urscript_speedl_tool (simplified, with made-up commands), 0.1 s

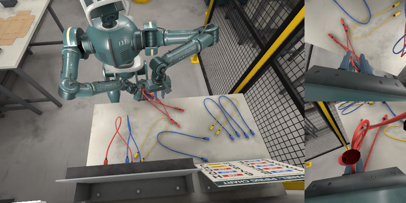R -23 859 519, 81 58 -11, -13 0 -99, 5. L 21 689 420, 3 99 -14, -97 0 -25, 28. Base. Camera 887, -2 87 49, 100 2 0

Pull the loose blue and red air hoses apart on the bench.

right: speedl(in_tool([0.000, 0.000, 0.000, 0.00, 0.00, 0.00]), a=5)
right: rq_move(255)
left: speedl(in_tool([-0.090, -0.020, 0.011, -0.02, 0.02, -0.13]), a=5)
left: rq_move(190)
set_base([0.000, 0.000, 0.00])
